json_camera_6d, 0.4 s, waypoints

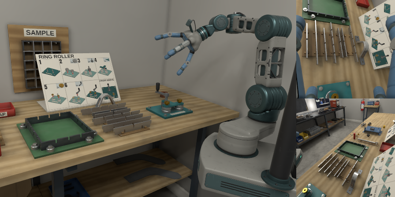R 95 -198 1096, -84 54 4, 0 -9 100, 160, tips 0 -93 158, 93 0 158, 0 93 158, -93 0 158. Base. Camera 440, 6 -95 -29
{"arm": {"position": [0.095, -0.198, 1.096], "rotation": [-0.537, -0.840, -0.075, -0.003, -0.087, 0.996], "gripper": 0.160, "thumb": [0.000, -0.093, 0.158], "index": [0.093, 0.000, 0.158], "middle": [0.000, 0.093, 0.158], "ring": [-0.093, 0.000, 0.158]}, "base": [0.000, 0.000, 0.000]}

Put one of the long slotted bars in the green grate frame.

{"arm": {"position": [0.092, -0.197, 1.095], "rotation": [-0.539, -0.839, -0.075, -0.003, -0.087, 0.996], "gripper": 0.160, "thumb": [0.000, -0.093, 0.158], "index": [0.093, 0.000, 0.158], "middle": [0.000, 0.093, 0.158], "ring": [-0.093, 0.000, 0.158]}, "base": [0.055, 0.005, 0.197]}
